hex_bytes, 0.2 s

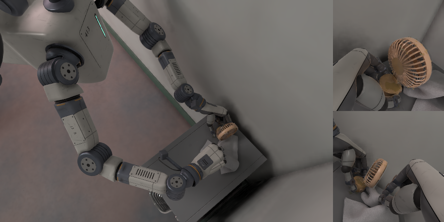R 122 774 170, 42 84 33, 67 -54 52, 0, tips 19 38 124, 17 51 125, 6 45 63, -10 43 56, -22 42 51. L 163 839 256, 24 64 -73, -96 7 -26, 24, tips 15 -18 124, 14 -71 125, 6 -45 62, -10 -43 56, -22 -42 51. Camera 855, -7 92 39, 100 7 0

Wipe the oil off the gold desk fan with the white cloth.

8057F57FE800800800FFF800800800800800800800800800800800800800800800800800800800800800E68800800800800800800800800800800800800800800800
